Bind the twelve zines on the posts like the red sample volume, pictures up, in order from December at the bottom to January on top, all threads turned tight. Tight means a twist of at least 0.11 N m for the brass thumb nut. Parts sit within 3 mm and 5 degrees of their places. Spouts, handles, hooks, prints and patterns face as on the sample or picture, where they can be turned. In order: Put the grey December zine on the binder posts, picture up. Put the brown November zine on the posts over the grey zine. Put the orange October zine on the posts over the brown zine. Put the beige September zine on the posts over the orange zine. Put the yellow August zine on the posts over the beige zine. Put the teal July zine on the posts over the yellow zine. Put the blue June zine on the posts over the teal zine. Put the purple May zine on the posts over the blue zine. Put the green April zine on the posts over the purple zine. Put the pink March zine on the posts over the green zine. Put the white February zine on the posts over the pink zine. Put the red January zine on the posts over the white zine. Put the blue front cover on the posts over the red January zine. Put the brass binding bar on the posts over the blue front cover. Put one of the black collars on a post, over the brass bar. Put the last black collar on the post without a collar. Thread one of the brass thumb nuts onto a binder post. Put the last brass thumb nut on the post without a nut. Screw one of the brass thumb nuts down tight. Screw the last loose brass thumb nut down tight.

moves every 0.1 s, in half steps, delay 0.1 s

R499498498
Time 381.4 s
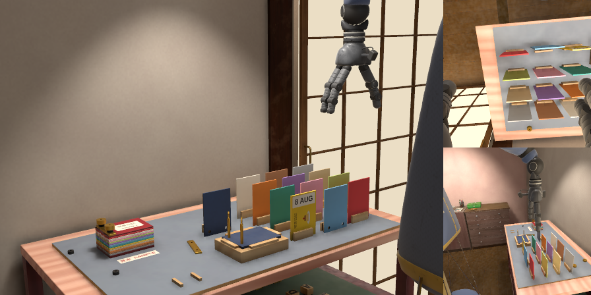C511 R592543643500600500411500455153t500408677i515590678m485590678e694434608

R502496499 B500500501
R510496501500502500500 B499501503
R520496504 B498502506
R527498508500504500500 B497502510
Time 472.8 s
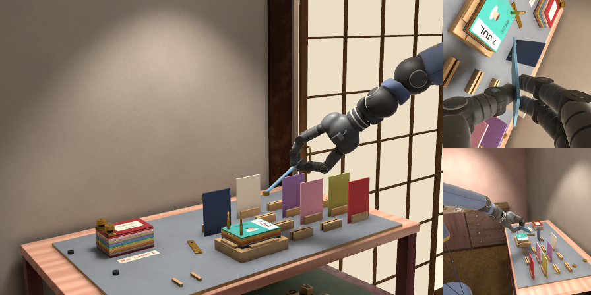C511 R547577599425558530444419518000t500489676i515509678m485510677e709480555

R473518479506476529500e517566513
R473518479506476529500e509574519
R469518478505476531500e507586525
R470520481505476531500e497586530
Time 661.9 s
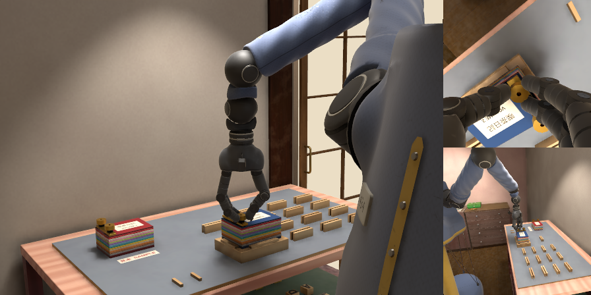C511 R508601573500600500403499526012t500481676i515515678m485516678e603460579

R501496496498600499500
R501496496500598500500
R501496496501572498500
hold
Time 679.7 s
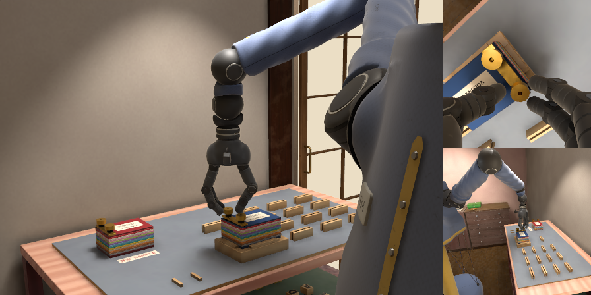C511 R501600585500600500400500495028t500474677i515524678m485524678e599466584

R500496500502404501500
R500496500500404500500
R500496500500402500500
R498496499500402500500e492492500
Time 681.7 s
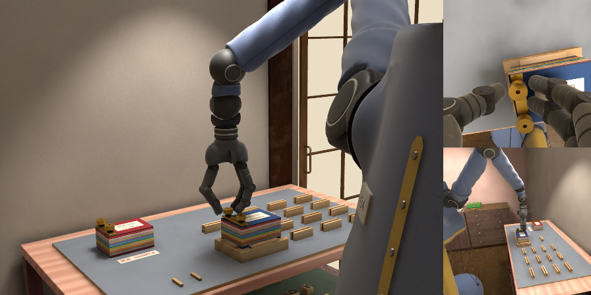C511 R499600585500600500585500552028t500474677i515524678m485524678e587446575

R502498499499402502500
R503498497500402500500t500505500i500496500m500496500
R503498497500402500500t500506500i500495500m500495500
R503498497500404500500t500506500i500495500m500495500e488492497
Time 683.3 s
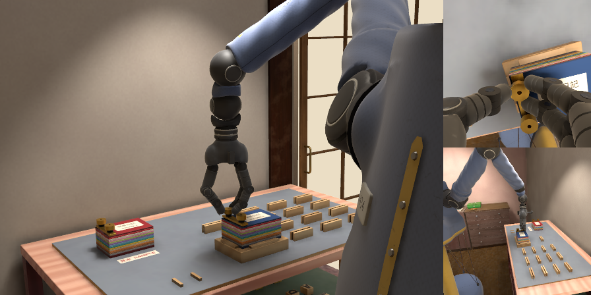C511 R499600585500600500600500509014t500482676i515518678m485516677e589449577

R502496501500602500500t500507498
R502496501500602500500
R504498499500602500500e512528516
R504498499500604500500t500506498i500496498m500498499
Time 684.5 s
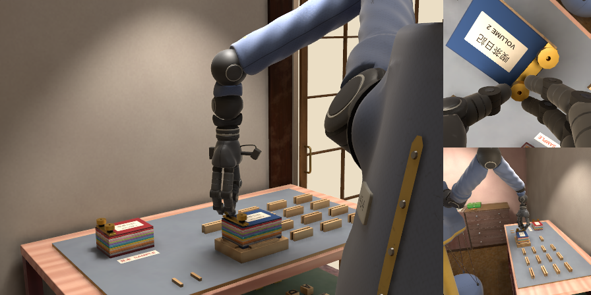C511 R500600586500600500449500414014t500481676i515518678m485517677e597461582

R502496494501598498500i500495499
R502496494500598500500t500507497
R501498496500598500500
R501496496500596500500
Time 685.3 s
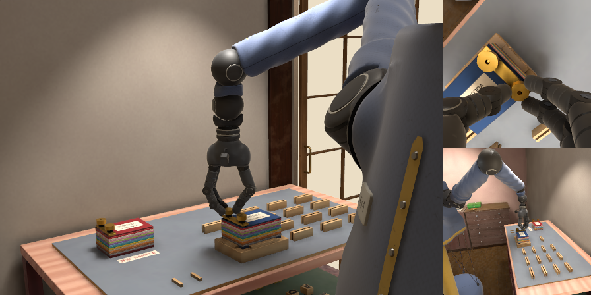C511 R501600585500600500407500538014t500481676i515518678m485517677e600468585

R499496498500598500500t500501500i500499500m500499500
R499496498500592500500t500499500i500501500m500501500
R499498498500558500500t500498500i500503500m500503500
R499498498500522500500t500497499i500504500m500505500
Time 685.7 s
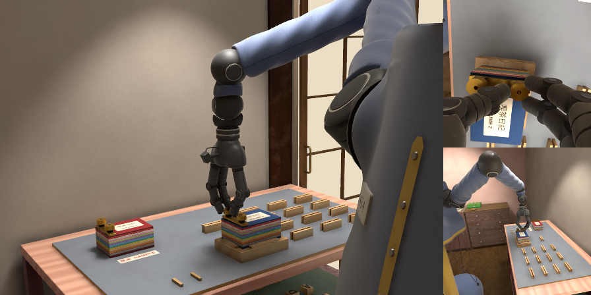C511 R500600584500600500445500584017t500479677i515519678m485518677e601471586

Rt500495499i500505500m500506500
Rt500495499i500504500
R501498498500494500500t500497500
R502496499500464500500m500502501
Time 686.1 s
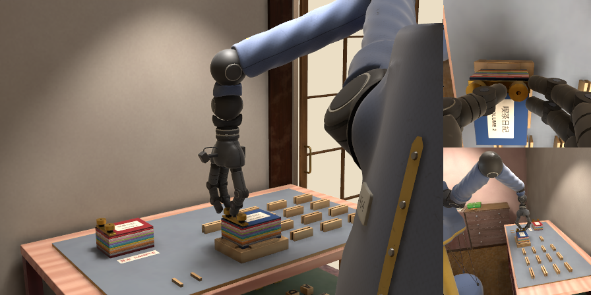C511 R500600585500600500443500582027t500474676i515524678m485523677e600471586

R502496499500428500500e496496499
R502496499500408500500
R502496501502402501500
R502496501502402501500
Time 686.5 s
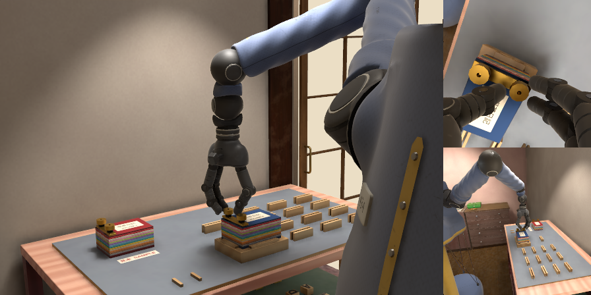C511 R501600585500600500408500538028t500474676i515524678m485525678e600468585

R502496501500402500500
R500496500500402500500
R500496500500402500500e492492500
R500496500500404500500
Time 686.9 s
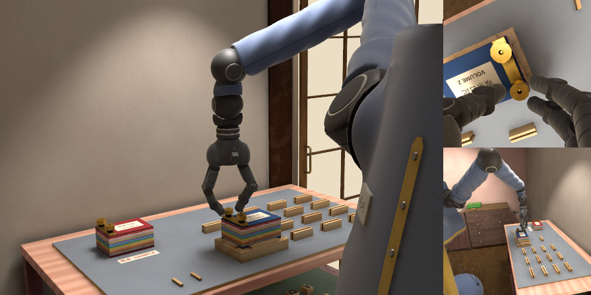C511 R501600585500600500405500468028t500474676i515524678m485525678e598464583

R500496500500404500500
R501496498502402501500
R499496498501402502500
R498496499499402502500
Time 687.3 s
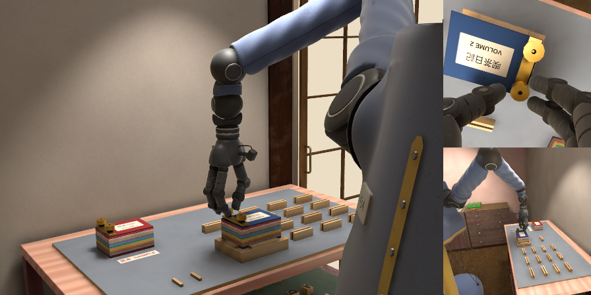C511 R500599585500600500448500414028t500474676i515524678m485525678e597461582

R500496500500402500500
R499496498502402501500
R499498498502402501500e490492499
R499498498500402500500
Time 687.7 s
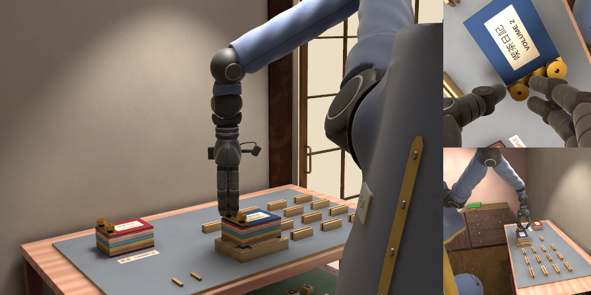C511 R500599586500600500517500402028t500474676i515524678m485525678e594457580

R499498498500400500500
R499498498500398500500
R499498496502398501500
R499496496501398502500
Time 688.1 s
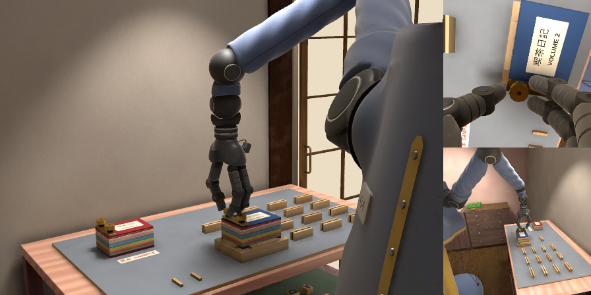C511 R499600585500600500579500439028t500474676i515524678m485525678e591453579

R501496496499398502500
R501498496500398500500
R501500496500398500500
R501500496500398500500e488492497
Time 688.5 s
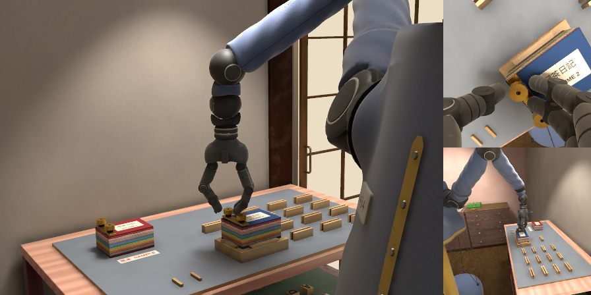C511 R499600585500600500600500508028t500474676i515524678m485525678e588449577

R501498496499398502500
R504498495501398502500
R504496495502400501500
R503496497500402500500
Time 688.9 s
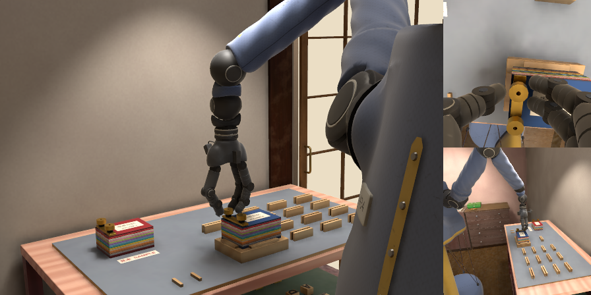C511 R500600584500600500568500573028t500474676i515524678m485525678e586446575

R501498498500402500500t500504501i500495500m500494500
R502500499500402500500
R505500497500414500500t500504500i500495500m500494500
R503496497499450502500t500501500i500499500m500499500
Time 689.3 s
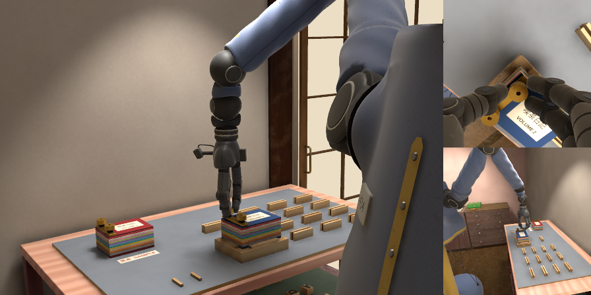C511 R500600584500600500506500600020t500478677i515520678m485519678e583442572

R502496499499496502500t500505498i500497499m500496499
R501496498500546500500t500509497i500494498m500494498
R501498498500580500500t500513495i500491497m500491496
R498498499500596500500t500511496m500493497
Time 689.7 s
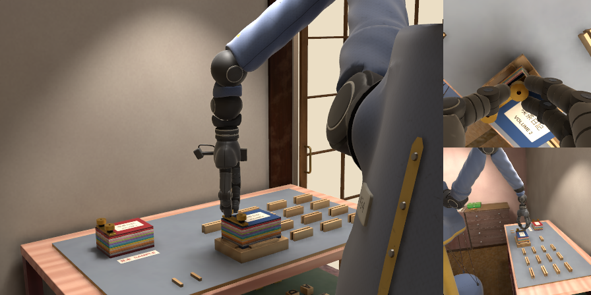C511 R500600584500600500529500596014t500481676i515518677m485516677e584443573

R500496500500598500500
R500496500500600500500e513528519
R500496500500600500500t500509497
R500496500500602500500
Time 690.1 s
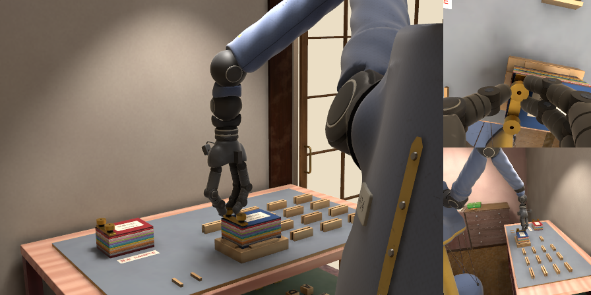C511 R499600585500600500585500552013t500481676i515517677m485516677e588447576

R500496500500602500500m500495499
R500496500500602500500i500494498
R502496501498602499500t500508497
R502498501498602499500
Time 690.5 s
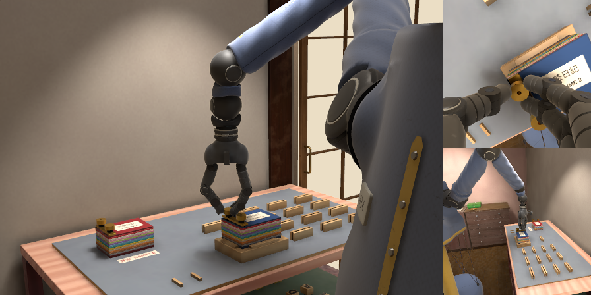C511 R499600585499600500598501481013t500481676i515517677m485516677e590451578

R504498501501602498500i500495498m500496498
R504496499501602498500t500507498m500496499e508526515
R504496499500602500500
R504498499500602500500i500496499m500497499
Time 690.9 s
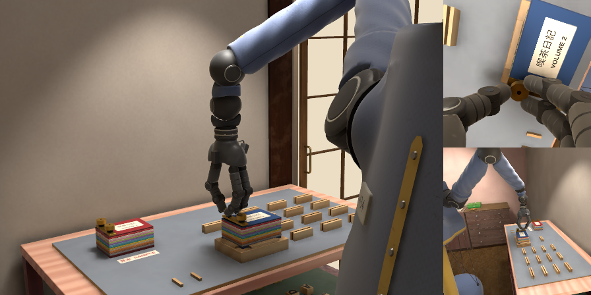C511 R500600586500600500559500420013t500481676i515517677m485516678e593456580

R504498499500602500500
R503498497498600499500t500506498
R503498497498598499500t500505498i500496499m500497499
R503498497500596500500
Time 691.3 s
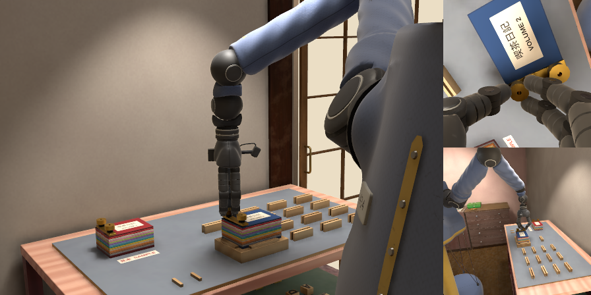C511 R500600586499600500491500400014t500481676i515518677m485516678e595459581

R503496497501598498500i500497499m500498499
R503496497498598499500e507526511
R503498497498598499500
R503498497500598500500
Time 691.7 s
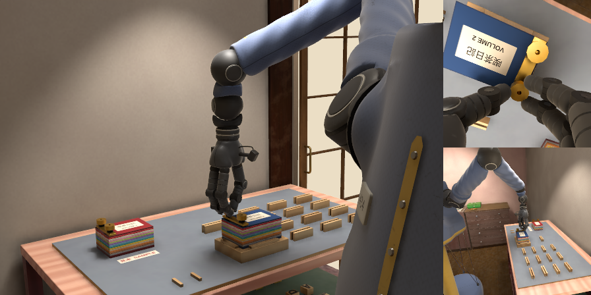C511 R500600586500600500428499431014t500481676i515518678m485516678e598463583

R502498494501598498500
R502496494500596500500i500495499m500496499
R499496496500598500500t500506498
R501498496500598500500i500495498e505522510
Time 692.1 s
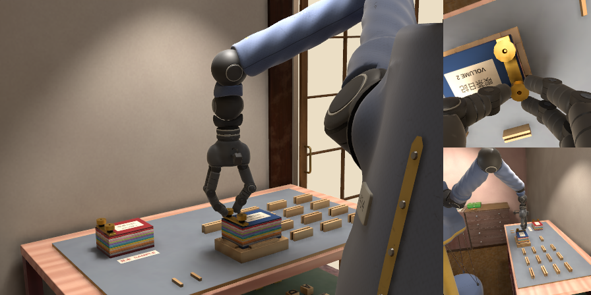C511 R501600585500600500400500495014t500481676i515518678m485516678e599466584

R499498496500598500500
R499496496500598500500t500505498i500496498m500497499
R499496496498598499500t500502500i500499500m500499500
R499498498498598499500t500499500i500501500m500501500e503522509
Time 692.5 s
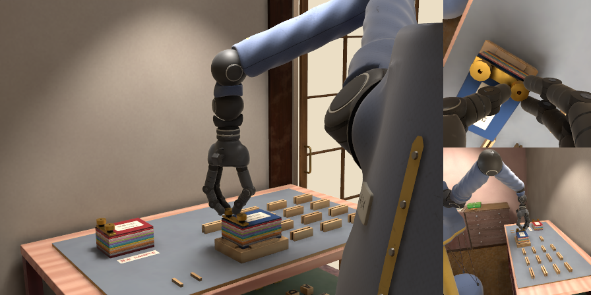C511 R501600585500600500421500561014t500481676i515518678m485516678e600469585

R499498498500576500500t500498500i500502500m500502500
R499498498502538501500t500497500i500503500m500504500
Rt500497499i500505500m500505500
R499496498500500500500t500495499i500505500m500506500
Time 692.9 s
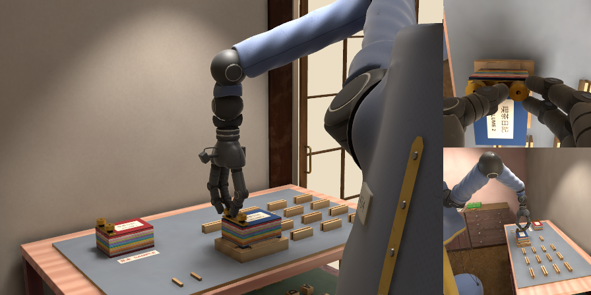C511 R500600585500600500447499585021t500477677i515521678m485520678e601471586

R501496498t500497500
hold
R502498499500478500500
R501498498500440500500m500501500
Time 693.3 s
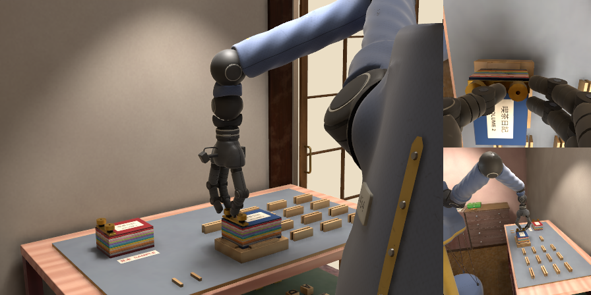C511 R500600585500600500442500581028t500474676i515524678m485524678e601471586

R502496499500414500500
R502496499500404500500
R502496501502402501500e496492499
R502496501502402501500
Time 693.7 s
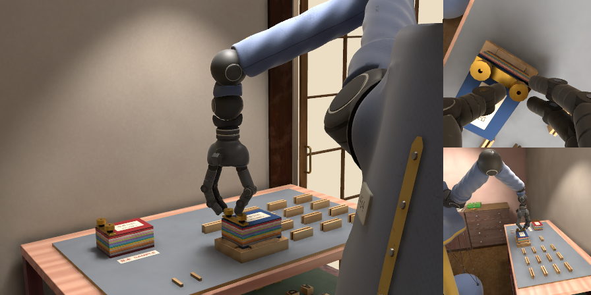C511 R501600585500600500404500528028t500474676i515524678m485524678e599468585

R502496501500402500500
R500496500500402500500
R498496499500404500500
R500496500500404500500
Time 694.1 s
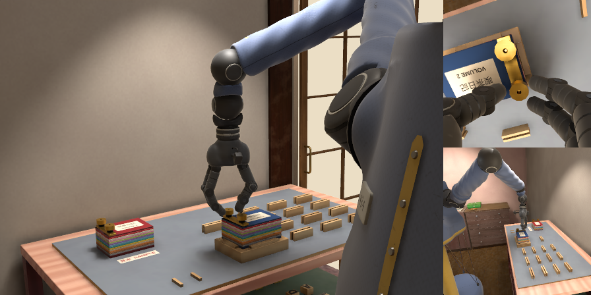C511 R500600585500600500409500459028t500474676i515524678m485524678e598464583

R500496500500402500500
R500496500501402502500
R499498498501402502500e493492496
R501496498500402500500
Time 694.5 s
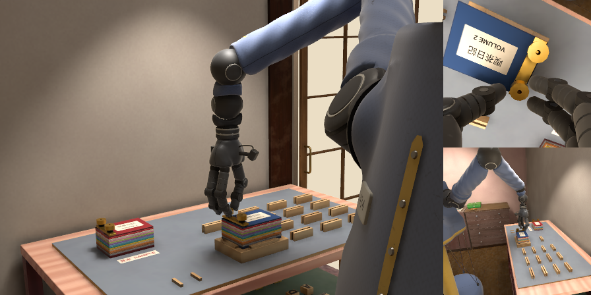C511 R500600586500600500458500409028t500474676i515524678m485524678e596461582

R499496498500402500500
R498496499502404501500
R499498498502402501500
R499498498500400500500
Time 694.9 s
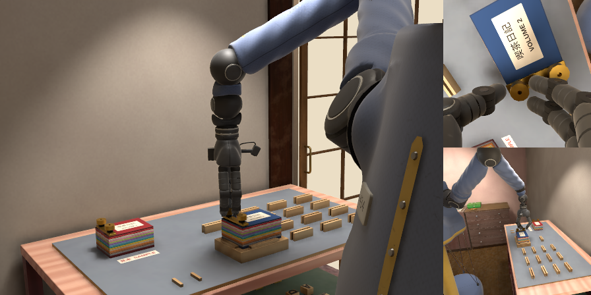C511 R500600586500600500528500404028t500474676i515524678m485524678e594457580

R499498498500398500500e490492499
R499498498500398500500
R499498496499398502500
R501498496499398502500
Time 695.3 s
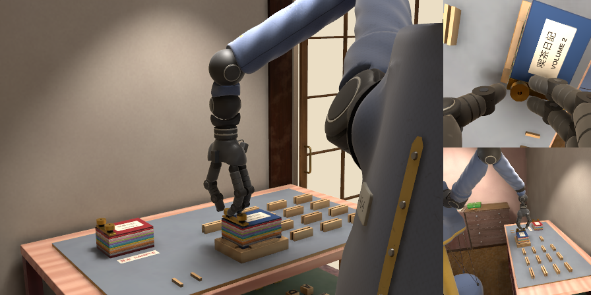C511 R499600585500600500585500448028t500474676i515524678m485524678e591454579

R501498496502398501500
R501498496502398501500
R502498494500398500500
R502498494499398502500
